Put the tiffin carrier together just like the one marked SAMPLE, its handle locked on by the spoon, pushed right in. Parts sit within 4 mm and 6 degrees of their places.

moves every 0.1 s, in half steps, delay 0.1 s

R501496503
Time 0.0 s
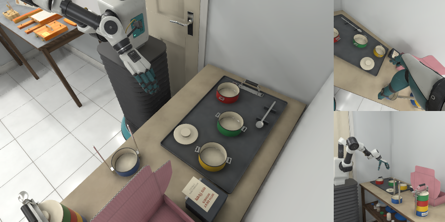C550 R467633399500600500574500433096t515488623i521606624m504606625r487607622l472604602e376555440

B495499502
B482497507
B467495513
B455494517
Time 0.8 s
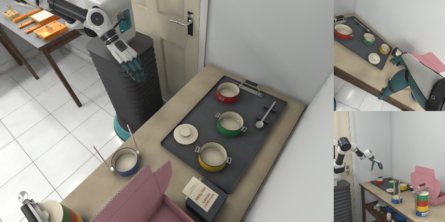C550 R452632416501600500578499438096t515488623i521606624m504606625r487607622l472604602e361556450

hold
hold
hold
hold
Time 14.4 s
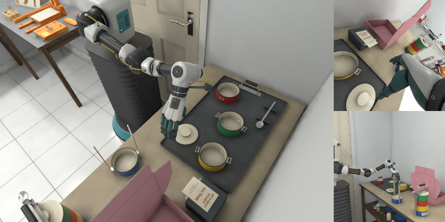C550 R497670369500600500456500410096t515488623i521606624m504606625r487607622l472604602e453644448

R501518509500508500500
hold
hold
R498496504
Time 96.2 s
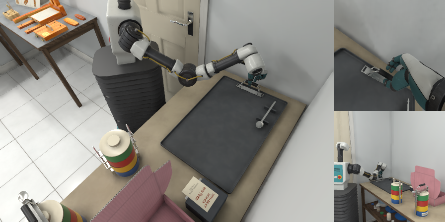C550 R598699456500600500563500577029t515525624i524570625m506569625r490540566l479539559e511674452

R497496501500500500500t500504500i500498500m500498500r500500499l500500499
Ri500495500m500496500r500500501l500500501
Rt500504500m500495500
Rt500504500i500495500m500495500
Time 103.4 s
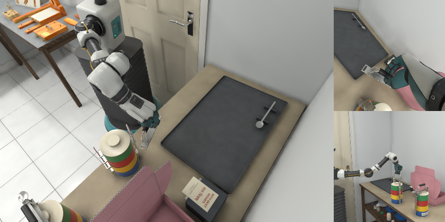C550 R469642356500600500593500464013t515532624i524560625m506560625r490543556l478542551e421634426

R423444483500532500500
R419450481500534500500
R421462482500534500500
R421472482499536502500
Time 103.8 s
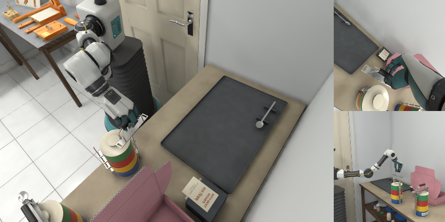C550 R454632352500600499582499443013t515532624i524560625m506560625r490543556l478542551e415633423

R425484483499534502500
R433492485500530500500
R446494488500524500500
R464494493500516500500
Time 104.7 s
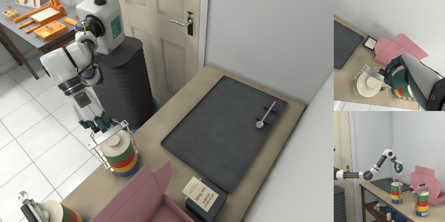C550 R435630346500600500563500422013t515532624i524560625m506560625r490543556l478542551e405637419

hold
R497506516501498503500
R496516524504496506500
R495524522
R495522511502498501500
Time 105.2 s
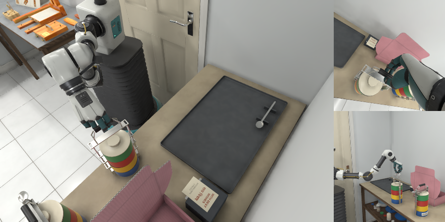C550 R435632349498600501564502423013t515532624i524560625m506560625r490543556l478542551e404639419

R497514507502498501500
hold
Rt501515495i498492498m500493497
R498496504
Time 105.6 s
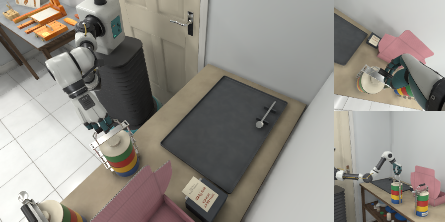C550 R435636350497600502565504424013t515532624i524560625m506560625r490543556l478542551e401642419

hold
hold
hold
R498496504498500499500
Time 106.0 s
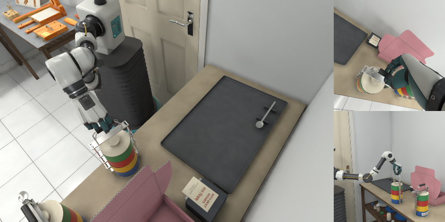C550 R435636350497600502565504424013t515532624i523560626m506560625r490543556l478542551e401642419

R498498506
R498504506499500497500
R498508504
R498516504
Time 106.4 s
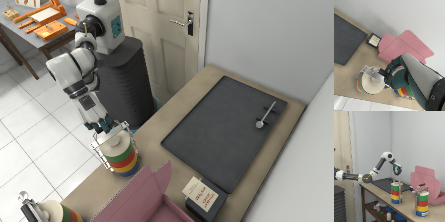C550 R435637350498600501565503424013t515532624i523560626m506560625r490543556l478542551e400644419

R500520504498498499500
R500524504
R498524504
R498520504
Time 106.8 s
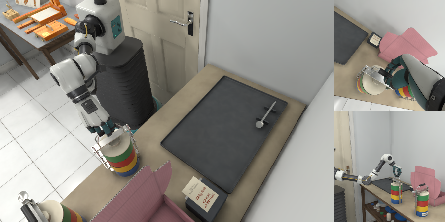C550 R435642350498600501566502425013t515532624i523560626m506560625r490543556l478542551e395648418

R498516504
hold
hold
hold
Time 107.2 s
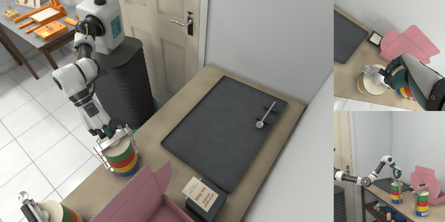C550 R435645350498600501566502425013t515532624i523560626m506560625r490543556l478542551e391651418

R498498504t501511497i499494498m500495498
Rt500504499i500498499m500498499
Rt500499500i500501500m500501500
Rt500497500i500503500m500503500
Rt500495500i500505500m500505500
Rt500489500i500513500m500512500r500498503l500499501
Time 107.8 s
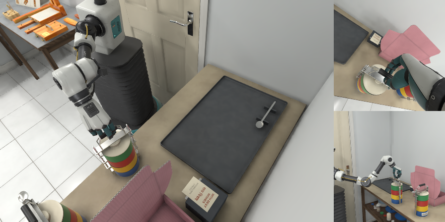C550 R435645350498600501566502425017t515530624i523561626m506561625r490543556l478542551e391651418

Rt500492500i500510500m500510500r500497504l500498505
Rt500496500r500499505l500499504
Rr500499503l500499503
Rr500500502l500500502
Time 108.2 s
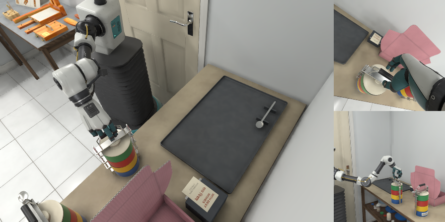C550 R435646350498600501566502425036t515521624i523573626m506572625r490541560l478540555e391651418

R499492502t500497500i500502500m500503500r500500502
R499478502t500497500r500500502l501500502
R500460504i500502500r500500502
R500440504r500500502l501500502
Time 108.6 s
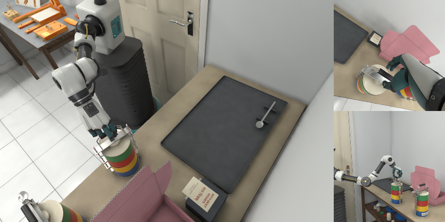C550 R435644350498600501566502425040t515519624i523574626m506575625r490541563l478540557e392650418

R500430504r500500502
R500436504r500500502
R498452506l500499501
R497472503
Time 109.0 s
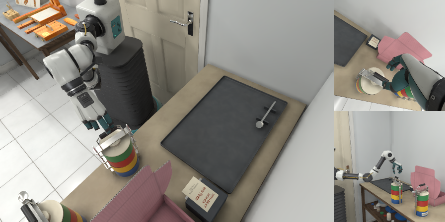C550 R435632350498600501566502425042t515519624i523575626m506575625r490541565l479540559e403640419

hold
hold
R500496504
hold
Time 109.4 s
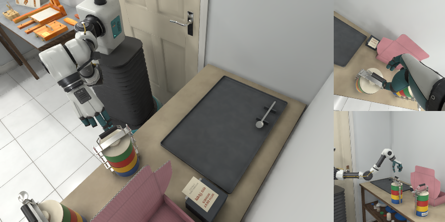C550 R435629350498600501566502425042t515518624i523575626m506575625r490540566l479539560e405637419

hold
hold
Rt500497501i499505501m500496498
Rt500487501i497515501m499483488
Rt500478500i495523500m499470468
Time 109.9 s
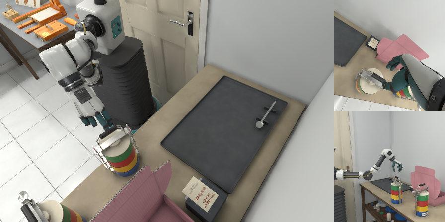C550 R435629350498600501566502425042t515518625i523576626m506575625r490540566l479539560e405637419

Rt501475498i495522498m500475458
Rt501481498i495516497m501486467
Rm501497484
Rt500496499m500498493
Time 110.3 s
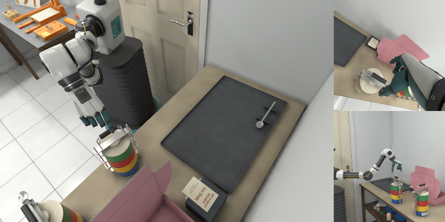C550 R435629350498600501566502425067t515492624i517602625m506544583r490540566l479539560e405637419

Rm500500495
hold
B500500501
B505498509
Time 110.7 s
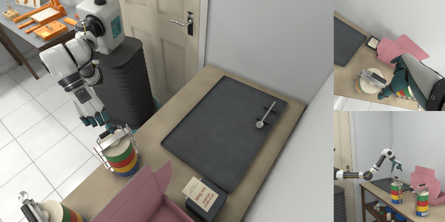C550 R435629350498600501566502425071t515488623i516604624m506543575r490540566l479539560e405637419

B513495525
B522492541
B529490555
B533489563
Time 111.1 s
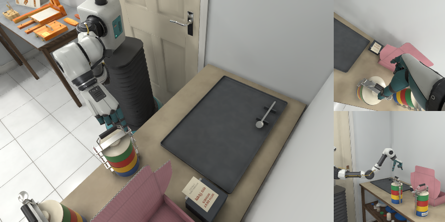C550 R451628350499600500571501429071t515488623i516604624m506543574r490540566l479539560e417637417

B535488567
B534488564
B529490557
B522493543
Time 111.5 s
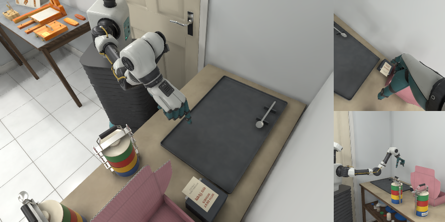C550 R500629354498600500583502445071t515488623i516604624m506543574r490540566l479539560e453637414

B515495528
B507497513
B505495512
B509490525
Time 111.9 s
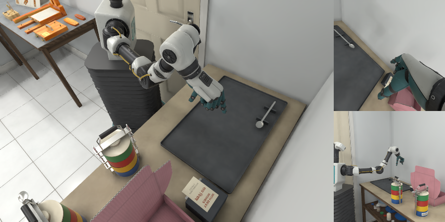C550 R523629361498600500588502452071t515488623i516604624m506543574r490540566l479539560e470637415

B517484542
B523480555
B527477563
B528476566
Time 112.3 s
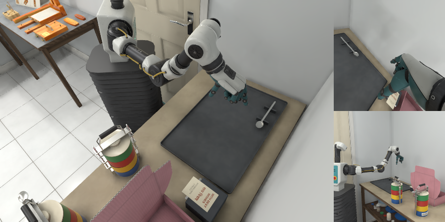C550 R546629367498600500593502463071t515488623i516604624m506543574r490540566l479539560e488637416

R495492507 B526477563
B522481554
B517485541
B510491525
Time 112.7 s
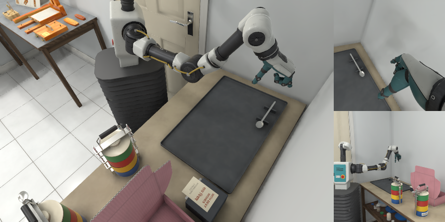C550 R585630384498600499598502481071t515488623i516604624m506543574r490540566l479539560e518637422

hold
hold
hold
hold
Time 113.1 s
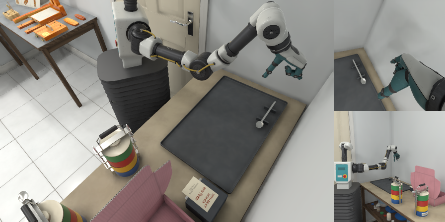C550 R592628390498600499599502485071t515488623i516604624m506543574r490540566l479539560e525637423

hold
hold
hold
hold
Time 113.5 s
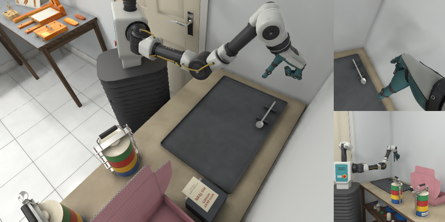C550 R593629390498600499599502485071t515488623i516604624m506543574r490540566l479539560e525637424

hold
hold
R500516504504506500500t500503501i500498500
R501540507510512502500t500504501i500496501m500500499
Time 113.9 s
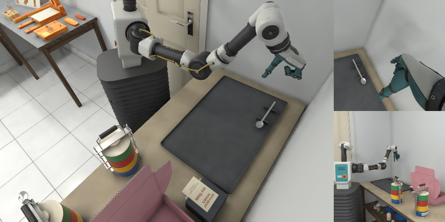C550 R592629390498600499599502485071t515488623i516604624m506543574r490540566l479539560e525637424

R505564509517520505500t500504501i499496501m500501500
R507578509522526505500t499509501i499492500m500501500
R508588512524528504500t499504501i499500500m500500501
R506588511524528504500t500507501i500498500m500500498r500500499l500501499
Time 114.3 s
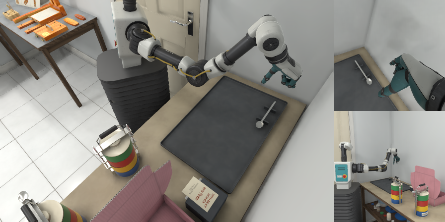C550 R594642392496599511596507472062t515493624i515596627m506544574r490540566l479539560e521646420

R506590511524528504500t500508500i500496499m500499500r500500501l501500500
R508590512524528504500t500509499i500492499
R508590512526530506500t500508499i500494499m500500501r500500501
R508590512526530506500t500509499i500491499
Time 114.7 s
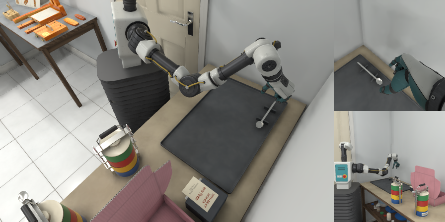C550 R596661394497596529588516456048t515503625i515589626m506543574r490540566l479539560e513656414

R505592513524528504500t500511500i500489500
R506590511523528503500t500511500i500489500
R504588510522528505500t500510500i500488500
R506582511522526505500t500509500i500488500
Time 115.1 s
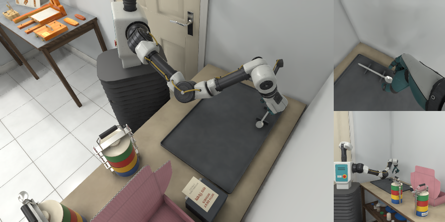C550 R598680397501589545577528442031t515515624i515578626m506544574r490540566l479539560e507663412

R504564510518520503500t500509500i500487500
R501542507513514501500t500509500i500494500
R498518506t501500500
Rt500504499i501493498m500500499r500500499l500500499
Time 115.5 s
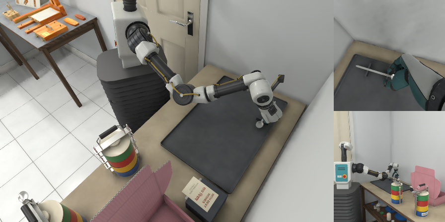C550 R600695399506582556566539436013t515526624i515564626m506544574r490540566l479539560e505668412

Rt500504500i500498500m500499500l499500500
R497494501500500500500t500504500m500500501
Rt500501500m500500501
Rt500504499i500495499m500500499l501500499
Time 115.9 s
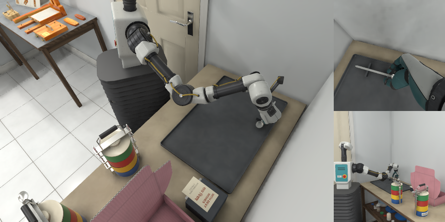C550 R600696400507582557566539436007t515530624i515562625m506543574r490540566l478539560e504668412

Rt500501500i500500499m500500499r500500501l501500500
R497500503501500503500i500501500
R497506507506502507500m500500501
R497510512509502510500
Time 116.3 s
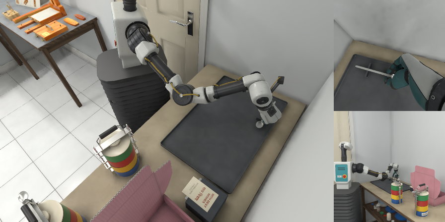C550 R600696400506582557566540436005t515531624i516561625m506543574r490540566l479539560e505668413

R496512514510502513500
R495512513511500515500
R495512513512500514500
R497514512509500510500
